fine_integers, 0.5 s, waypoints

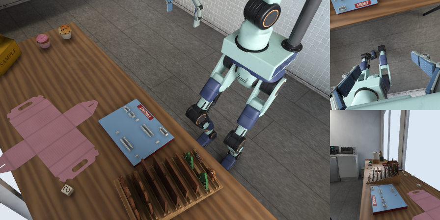R 290 -192 1150, 0 0 -100, 0 -100 0, 138. Base. Camera 941 422 1690, -42 -46 -78, -74 67 0
29026,-19179,115009,-31397,5,-57,13800,0,0,0

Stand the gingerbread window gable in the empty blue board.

29244,-19059,114960,-31414,2,-4,13800,9265,5690,-241
